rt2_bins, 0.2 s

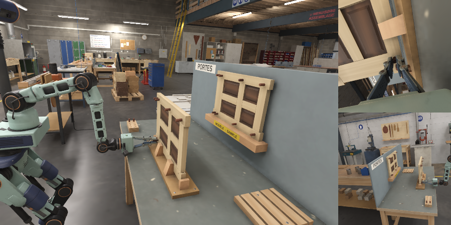R 703 -137 64, 100 0 0, 0 0 -100, 12. Base. Camera 463 -1147 564, 30 91 -30, 95 -30 4

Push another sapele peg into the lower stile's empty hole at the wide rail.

0 134 128 128 128 128 128 255 128 128 128
